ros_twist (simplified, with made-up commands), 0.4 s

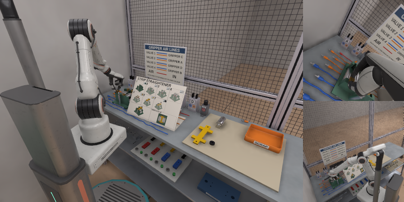R 577 250 125, -1 0 -100, 96 -29 0, 2, tips 21 50 176, 22 84 177, 10 63 89, -14 61 79, -31 59 72. Base. Camera -408 -561 640, 80 39 -45, 43 -90 -2

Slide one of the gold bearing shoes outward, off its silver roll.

twist: {linear: {x: 0.001, y: 0.000, z: -0.019}, angular: {x: 0.00, y: 0.00, z: 0.00}}
gripper: {position: 0.000}
thumb: {thumb_x: 0.000, thumb_y: 0.000, thumb_z: 0.000}
index: {index_x: 0.000, index_y: 0.000, index_z: 0.000}
middle: {middle_x: 0.000, middle_y: 0.000, middle_z: 0.000}
ring: {ring_x: 0.000, ring_y: 0.000, ring_z: 0.000}
little: {little_x: 0.000, little_y: 0.000, little_z: 0.000}
cmd_vel: {linear: {x: 0.000, y: 0.000}, angular: {z: 0.000}}
